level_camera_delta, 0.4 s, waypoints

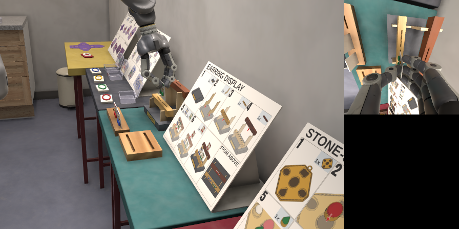R -24 376 1208, 27 96 -10, 91 -22 36, 0, tips 0 -11 176, 30 9 178, 0 10 178, -30 8 178. Base. Camera 1338, 1 38 92, 100 -4 0

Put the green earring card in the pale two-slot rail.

R509509499500500499500t500507497i500496499m500497498r500496499 B500500500
